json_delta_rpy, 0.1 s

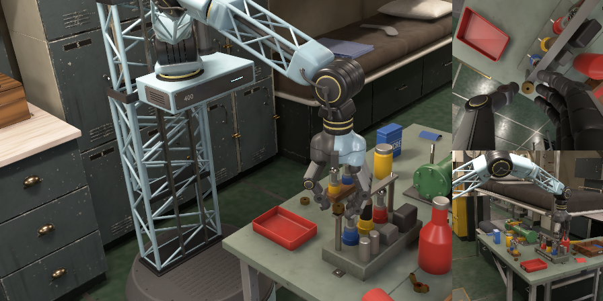R 857 -167 171, 0 0 -100, 84 54 0, 33, tips 0 -29 176, 30 26 178, 0 27 178, -30 26 178. Camera 1500 -961 826, -70 55 -45, 65 76 -9

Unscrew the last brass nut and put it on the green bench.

{"arm": {"position": {"x": 0.0, "y": 0.1, "z": 0.0}, "rotation": {"roll": 0.0, "pitch": 0.0, "yaw": -9.6}}}
